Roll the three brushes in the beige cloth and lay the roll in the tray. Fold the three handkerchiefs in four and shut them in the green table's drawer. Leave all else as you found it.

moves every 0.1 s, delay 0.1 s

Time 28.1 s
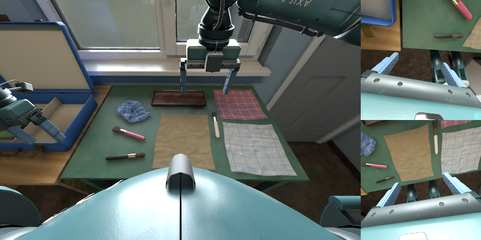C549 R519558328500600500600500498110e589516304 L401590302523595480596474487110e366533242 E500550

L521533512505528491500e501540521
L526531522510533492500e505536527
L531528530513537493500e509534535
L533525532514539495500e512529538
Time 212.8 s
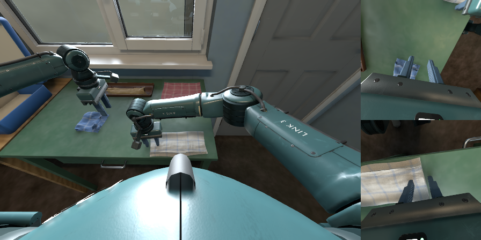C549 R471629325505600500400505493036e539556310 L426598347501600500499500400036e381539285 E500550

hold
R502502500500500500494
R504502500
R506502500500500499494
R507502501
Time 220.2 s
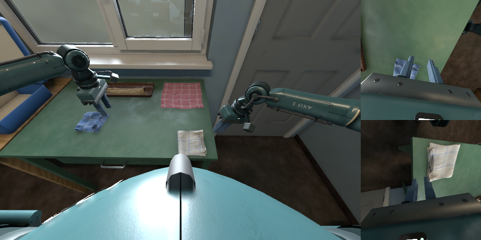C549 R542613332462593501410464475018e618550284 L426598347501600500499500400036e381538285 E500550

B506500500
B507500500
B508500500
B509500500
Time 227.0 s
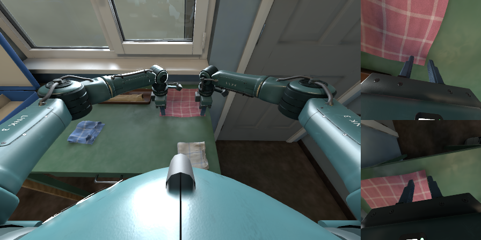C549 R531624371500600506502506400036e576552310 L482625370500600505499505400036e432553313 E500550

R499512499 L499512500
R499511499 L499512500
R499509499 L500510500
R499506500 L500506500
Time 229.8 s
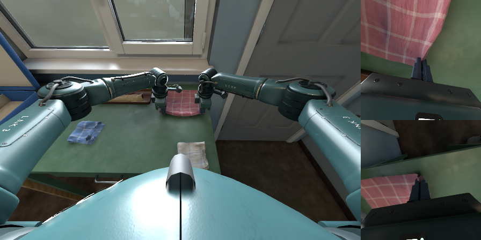C549 R531623369500600508501508400002e580551310 L482624368500600507498507400002e427552312 E500550

R500480479502501500500 L500479479502500500500e480485498
R501481477502501500500 L500482477502500500500
R501483476502501500500 L500483475
R501484475 L500485474501500501500
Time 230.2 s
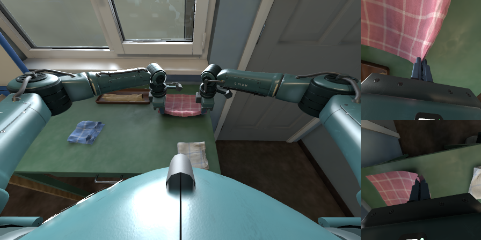C549 R531614360501599512499512401002e589546307 L482615359501599512498512401002e418546311 E500550

R500486473501501500500 L500487474502500501500
R501488472e516490493 L501489473
R500492472501500500500 L500492471
R500495471 L500495470
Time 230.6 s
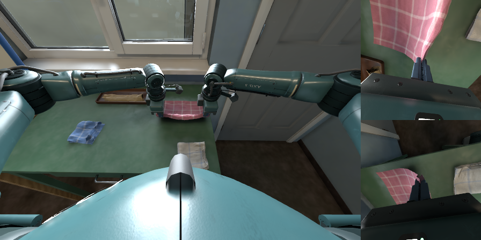C549 R531609348501599514498514401002e595542304 L482609348500599514498514401002e412544309 E500550

R500496470499500500500 L500497470499500500500
R500496469498500500500 L501497470498500500500
R500497469497500500500 L501497469497500500500
R500498469497500500500 L500498469497500500500e494498497
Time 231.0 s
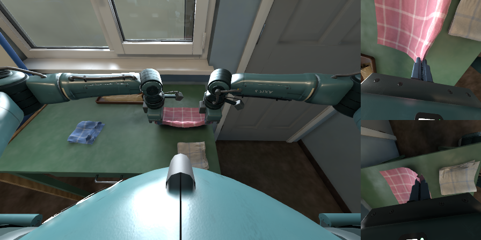C549 R530607336500599513499513401002e600542302 L482608335500599513498513401002e408544307 E500550

R500499470496500500500 L500499470497500500500e496496498
R501499472496500500500 L500499472496500500500e496498498
R501499479497500500500 L501500479
R500500486498500500500 L501500486498500500500
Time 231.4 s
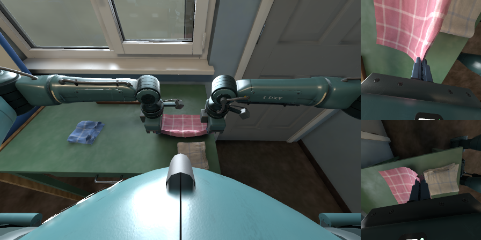C549 R530606324500600508499508400002e602542300 L481607323500600508498508400002e406543306 E500550

hold
R500500498 L500500498499500500500
hold
R500500500
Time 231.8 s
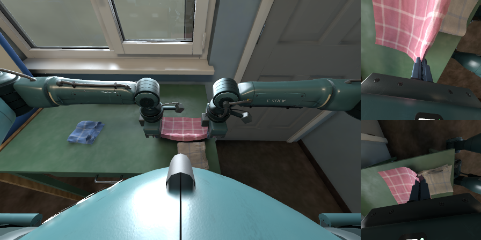C549 R530606321500600507498507400002e602542300 L481607320500600507498507400002e406543306 E500550

L500500501
R500500503498500500500 L500500503499500500500
R500500508497500500500 L500500507497500500500
R500501515494500500500 L501500514494500500500
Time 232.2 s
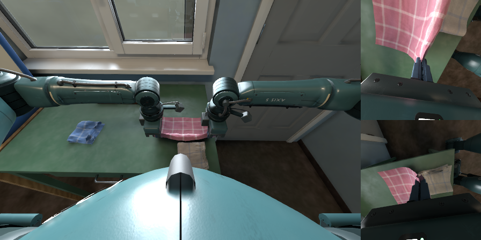C549 R530606323500600505498505400002e602542300 L481607322500600505498505400002e407543306 E500550

R500501520492500500500 L501501520491500499500
R500502524491500500500 L501502524490500499500
R500502525491500500500 L501502525491500499500
R500503525492500500500 L501502525492500500500
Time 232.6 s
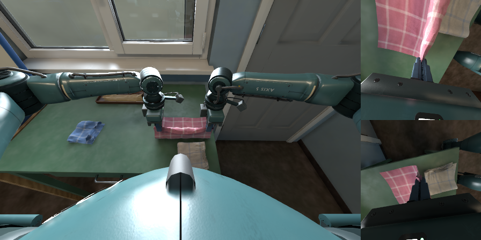C549 R531607332500600492498492400002e597543303 L482608331500600491498491400002e411544308 E500550

R500504525493500500500 L500503525493500500500
R501507525494500500500 L500506525494500500500
R501510525494500500500 L500509524495500500500
R501512524495500500500 L501511523495500500500
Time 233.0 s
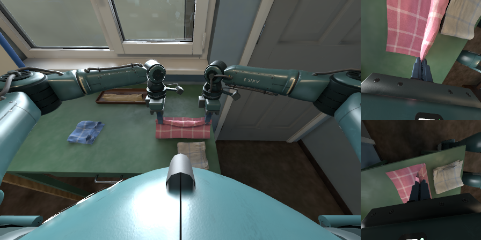C549 R531609342500598482498482402002e590545307 L482610341500598482498482402002e419547311 E500550

R501513523495500500500 L501512523495499500500
R501514522495500500500 L501514522495500500500
R500515521494499500500 L501515521495500500500
R501517520494499500500 L500517520495500500500
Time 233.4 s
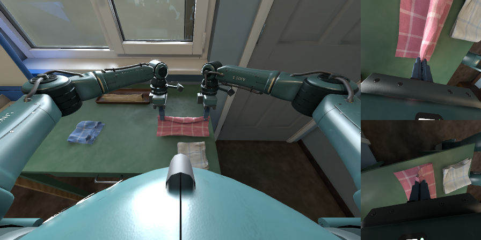C549 R531615351499596473499473404002e579549310 L483616351500596473498473404002e429550313 E500550

R501519519495499500500 L500518519495500500500
R501520516495499500500 L500520516495500500500
R500519513496499500500 L500519514496500500500
R500515509497500500500 L499515510
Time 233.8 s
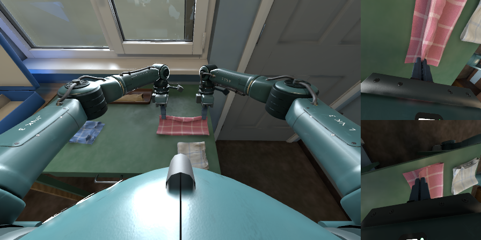C549 R532623358499594465501465406002e565554312 L483624357500594465498465406002e445555313 E500550

R500510506 L499509506499499500500
L499505503
R500501501
L500500500
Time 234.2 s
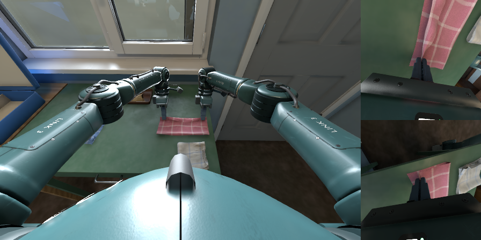C549 R532626359499593464501464407002e560556312 L483627359500593464499464407002e452556313 E500550

hold
hold
hold
R500500499500500500514 L500499498500500500514
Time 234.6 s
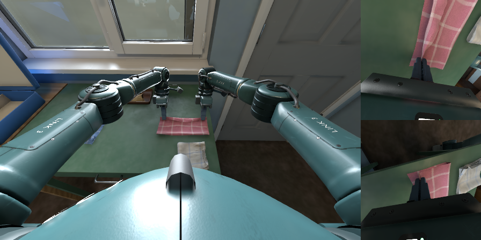C549 R532626359499593464501464407002e560556312 L483627359500593464499464407002e451556313 E500550

R500499497 L500499497
hold
hold
hold
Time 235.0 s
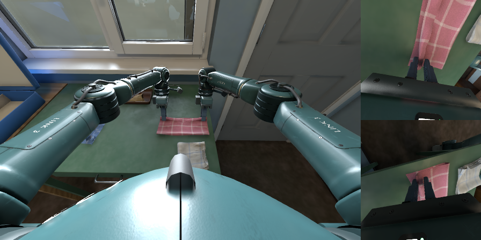C549 R532626359499594465500465406016e562555312 L483627358500594465499465406016e449556313 E500550

R500500503502500500500 L500500503502500500500
R500501507504500500500 L500501507504500501500
R500501514508500500500 L499501514508500501500
R500500520512500500500 L500500519512501500500
R501498523514500500500 L499499522514500500500e486492502
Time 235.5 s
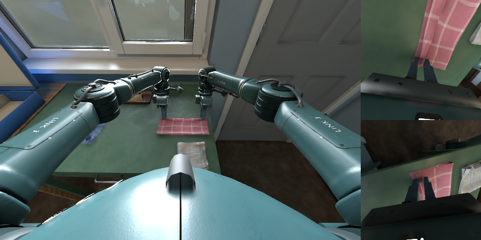C549 R532626363499596472501472404016e563554312 L483627362499596473499472404016e447555313 E500550

R500497521514501500500 L499497522514500500500
R500491515511502500500 L499490516511500500500
R500484508507502500500 L499483508507500500500
R500480503504502500500 L499479503504500500500
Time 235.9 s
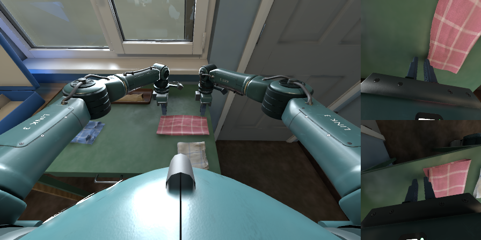C549 R532623370500599490499490401016e568551312 L483624370500599490498490401016e441551314 E500550

R500481501502503500500 L500481501502500500500
R500485501501503500500 L499485501
R500491500 L500490500
R500496500 L500496500500500500500
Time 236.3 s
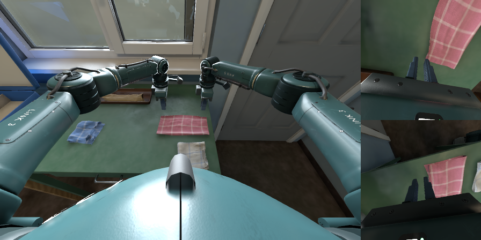C549 R532616371500600493495493400016e571548312 L483617370500600493499493400016e438548315 E500550

L500499500
hold
hold
R498500499500498500520 L497499499500500500534
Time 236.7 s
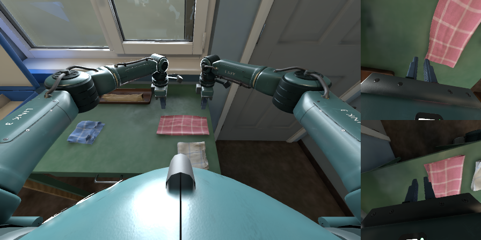C549 R532615371499600493495493400016e571547312 L483616370500600493498493400016e438548315 E500550

R496499497501495500500 L492497497
R492498495501490500500 L485494496
R489497494501486501500 L480492494501500500500
R486498493500484501500 L477491493e471490496
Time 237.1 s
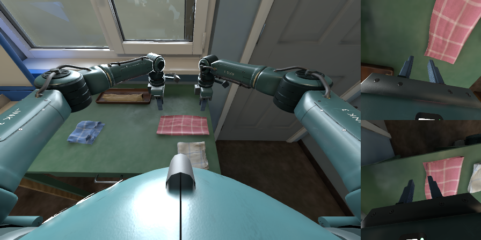C549 R529615369500600494508494401036e571547312 L477614369500600494499494400047e430546314 E500550

R485498493500484501500 L476491492
R484498493501483501500 L476491492
R483498493501483501500 L477492492500500500500
R483499492501483501500 L477492491501500500500
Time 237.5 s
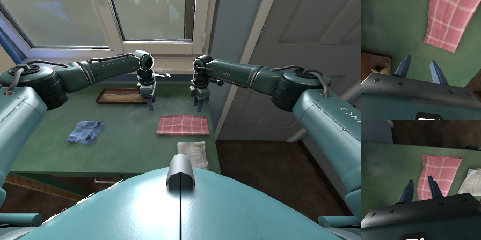C549 R522614367500600495532495405036e570546313 L467610366500600495498495400050e419543311 E500550

R483500492501483501500 L478492491
R483500493501483501500 L478492491
R481500493500483501500 L478492491500500500500
R481500492500484501500 L479493491
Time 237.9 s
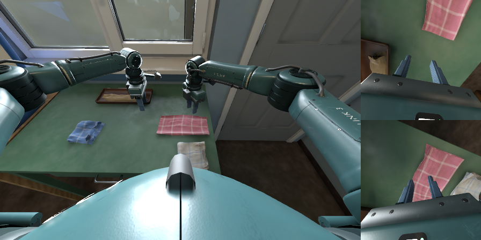C549 R515613364500600496555497416036e566547313 L458606362500600496498496400050e409541307 E500550

R481500492501484500500e490496501 L479493490501500500500
R480501492501483500500 L480493490
R479501493501483501500 L480493490
R479502492501483501500 L481494489
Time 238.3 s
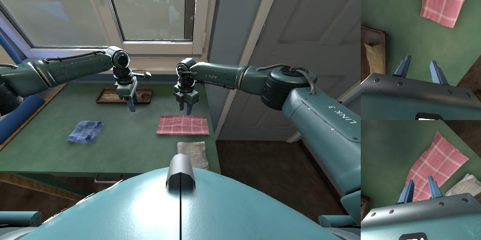C549 R506614361500600497573498432036e562546314 L449604358500600497498497400050e400540303 E500550

R479503492501483500500 L482494488501500500500
R477505492500483499500 L482494488
R477506492500483499500 L481494488e483494486
R476507492501483499500 L482495488e484493486
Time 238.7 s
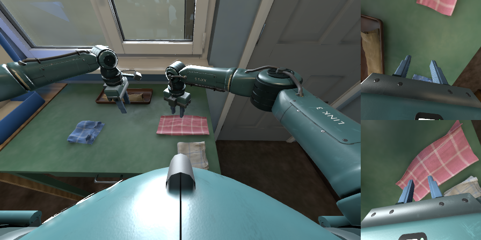C549 R497616357502600498588497452036e554547313 L441601354500600498498498400050e392538297 E500550

R476507492501483499500 L483495487500500500500
R475508492500483499500 L483495487
R475508493500484499500 L483495487501500500500
R474509492501484499500 L484496487
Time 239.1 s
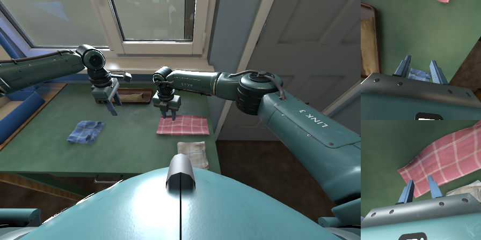C549 R486619354504600499597496475036e544549312 L434599348500600499498499400050e386537290 E500550

R476508493501485499500 L486496487
R481507494500489499500 L490497490
R488504497500493499500 L493498494
R494502499500496500500
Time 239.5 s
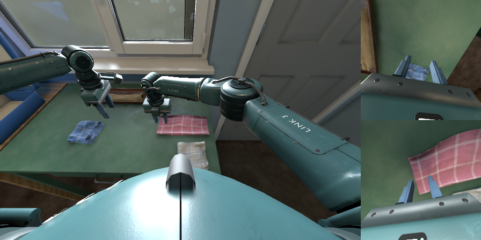C549 R478622352506600500600494492036e535551310 L429597344500600500498500400050e382536285 E500550

hold
R500500500
L500500500
hold
hold
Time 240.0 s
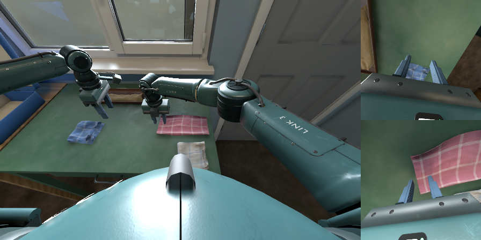C549 R478622352505600500600495493036e535551309 L429597344500600500498500400050e382536285 E500550

R500502500
R501504501
R501508501500501500500
R501511502
R500513502
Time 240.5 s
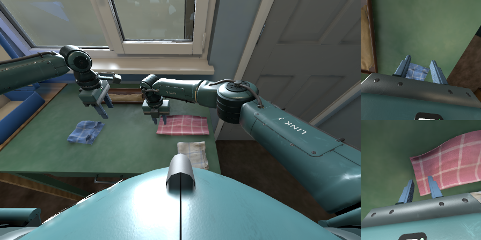C549 R478625352505600500600495492036e534553309 L429597344500600500498500400050e382536285 E500550

R501513502500501500500
R501510502
R500506501
hold
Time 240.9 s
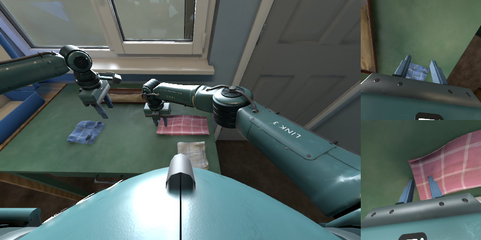C549 R478629353505600500600495492036e532555308 L429597344500600500498500400050e381536285 E500550

hold
R501503500500500500494
R503503500
R505502500
